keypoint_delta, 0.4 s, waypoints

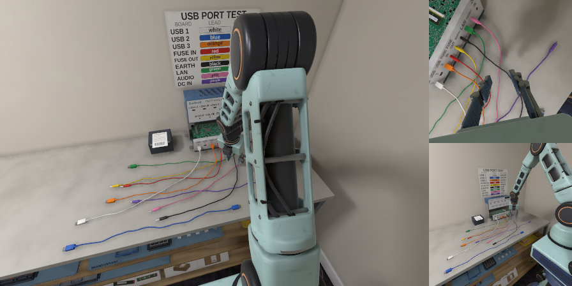R 90 610 567, 15 95 28, 86 1 -51, 50. Base. Camera 1554, 0 67 74, 100 0 0

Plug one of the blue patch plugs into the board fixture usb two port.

R483506422547500497504499452 B500500500
